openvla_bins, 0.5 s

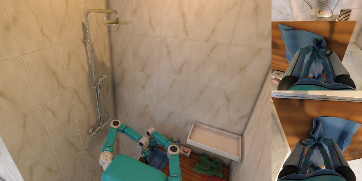R 178 574 1653, 17 90 40, 28 34 -90, 7, tips 0 -9 124, 11 0 124, 0 11 124, -12 0 124. L 109 634 1549, 20 90 39, -94 28 -17, 5, tips 0 7 124, 13 0 125, 0 -11 124, -13 0 124. Base. Camera 1357, 0 -87 -49

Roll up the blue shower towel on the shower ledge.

120 127 132 128 128 128 0 128 128 128 128 128 128 128 128 128 128 128 128 120 127 133 128 128 128 0 128 128 128 128 128 128 128 128 128 128 128 128 128 128 128
